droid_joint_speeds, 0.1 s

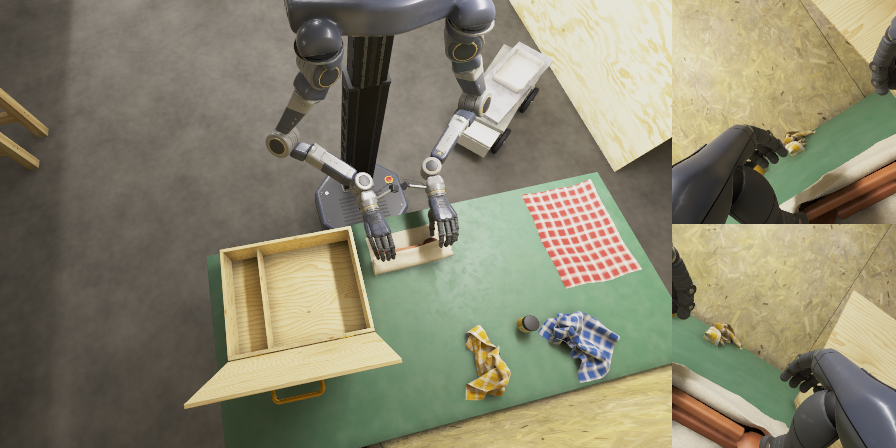R joints 73 27 -124 89 -70 -42 107, 525 -97 919, 68 10 -73, 73 0 68, 67, tips 15 6 124, 21 88 125, 4 88 125, -13 89 121, -28 90 109. L joints 72 23 -122 88 -71 -41 104, 523 79 918, 68 -11 -73, -73 0 -68, 68, tips 14 -5 124, 21 -89 125, 4 -89 126, -13 -89 122, -28 -90 108. Torso joints 694. Base. Camera 859 -351 2060, -38 9 -92, 24 97 0

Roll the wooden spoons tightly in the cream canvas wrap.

[-0.07, 0.02, 0.21, 0.28, 0.60, 0.01, -0.60, 0.22, 0.000, 0.043, 0.001, 0.000, -0.043, 0.002, 0.000, -0.045, 0.001, 0.000, -0.044, 0.001, -0.002, -0.016, 0.005, -0.06, 0.03, 0.29, 0.34, 0.83, 0.08, -0.76, 0.21, 0.009, -0.043, 0.001, 0.000, 0.038, 0.002, 0.000, 0.039, 0.001, 0.000, 0.038, 0.002, -0.001, 0.027, 0.011, 0.000, 0.000, 0.000, 0.00]
